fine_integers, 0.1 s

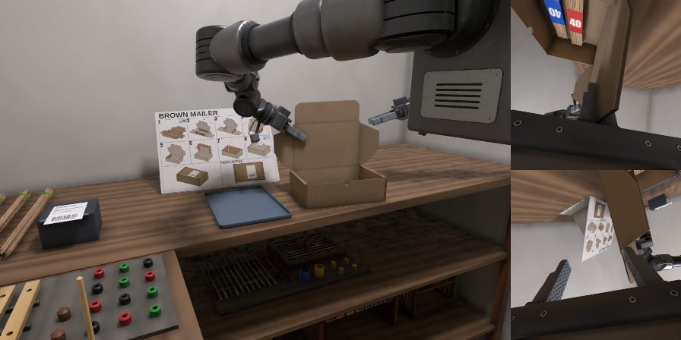R 555 -156 218, 53 78 -33, -81 58 8, 79. L 596 99 183, -20 -79 -58, 97 -24 0, 3. Base. Camera -283 647 362, 88 -39 -26, -41 -91 -4
55529,-15602,21816,-8549,17752,7095,7908,59630,9915,18328,18696,14692,-9695,262,0,0,0

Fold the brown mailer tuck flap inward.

58585,-14378,26338,-7389,17823,7849,7908,59714,10072,18298,18677,14682,-9717,0,14,0,2
